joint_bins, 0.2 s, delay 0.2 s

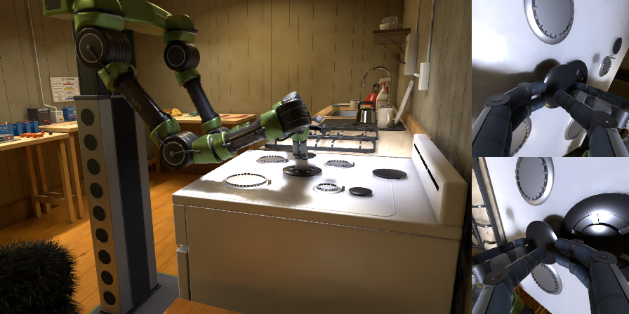R joints -6 32 81 78 -92 114, 630 28 972, -4 61 -79, 3 -79 -61, 10, tips 0 -13 145, 12 14 147, -12 14 147. L joints 6 18 104 71 -83 125, 616 95 971, 23 -56 -79, 31 -73 61, 10, tips 0 13 145, 12 -14 147, -12 -14 147. Torso joints 559. Base. Camera 849 -1048 1205, -38 90 -22, 92 38 -3

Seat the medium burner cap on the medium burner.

125 149 88 129 136 110 0 128 128 128 128 128 128 128 127 128 131 143 100 131 128 115 0 128 128 128 128 128 128 128 128 128 128 128 128 128
